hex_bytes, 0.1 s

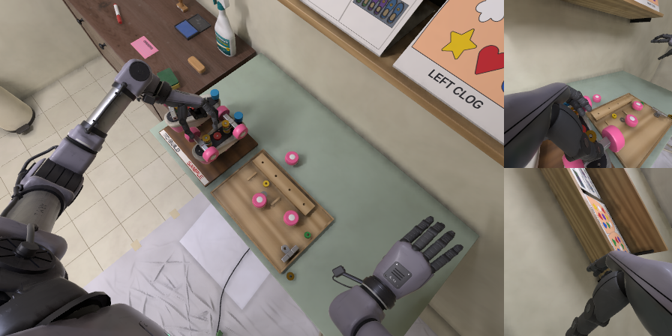R 368 570 44, 82 44 37, 18 -80 57, 96, tips 15 -12 123, 26 105 124, 5 106 125, -16 106 122, -40 102 103. L -149 660 380, 29 78 -56, -90 1 -44, 60, tips 15 -9 124, 24 -84 125, 5 -84 125, -11 -40 66, -27 -38 59. Base. Head 33 69. Camera 869, 0 93 36, 100 0 0

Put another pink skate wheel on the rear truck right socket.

8008008008008008000008008008008008008008008008008008008008008008008AC7BE86477E6F58B7603800800800800800800800800800800800800800800800800800800800800
